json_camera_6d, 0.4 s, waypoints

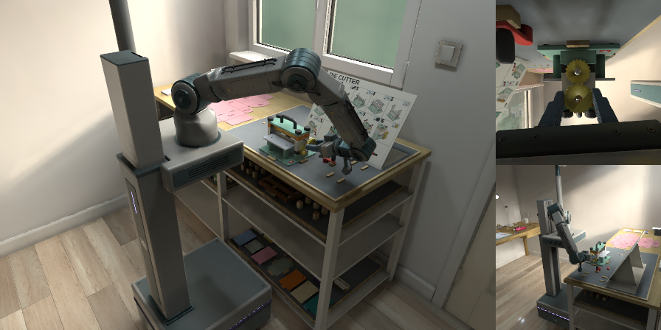R 247 -75 1323, -55 -10 83, -79 39 -48, 41. Base. Camera 738, -2 -85 -52
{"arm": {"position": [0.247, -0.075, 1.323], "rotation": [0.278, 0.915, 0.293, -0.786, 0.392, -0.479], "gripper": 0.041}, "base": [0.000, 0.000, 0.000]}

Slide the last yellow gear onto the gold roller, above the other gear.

{"arm": {"position": [0.243, -0.078, 1.327], "rotation": [0.281, 0.915, 0.290, -0.784, 0.393, -0.480], "gripper": 0.031}, "base": [0.000, 0.000, 0.000]}
